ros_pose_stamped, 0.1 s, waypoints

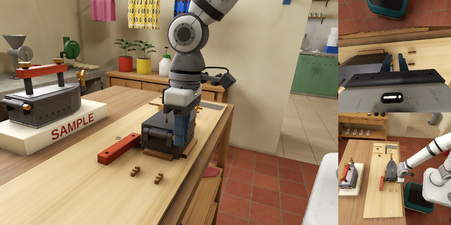R 434 141 909, 0 0 -100, -27 96 0, 20. Camera 175 529 1139, 57 -75 -34, -78 -62 5
pose: {position: {x: 0.4340, y: 0.1415, z: 0.9091}, orientation: {x: 0.137, y: -0.991, z: -0.001, w: 0.001}}
gripper: {position: 0.0204}

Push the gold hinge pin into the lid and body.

pose: {position: {x: 0.4333, y: 0.1380, z: 0.9359}, orientation: {x: 0.131, y: -0.991, z: -0.002, w: 0.000}}
gripper: {position: 0.0604}
